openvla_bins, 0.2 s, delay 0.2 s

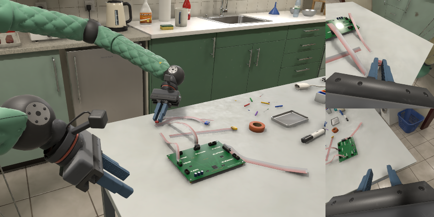R -75 141 552, 68 57 46, 24 42 -87, 41. L -18 36 1093, -31 82 -47, -90 -11 41, 11. Camera 536, 1 -90 -43

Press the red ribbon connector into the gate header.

128 128 128 128 128 128 94 128 127 128 128 128 128 0
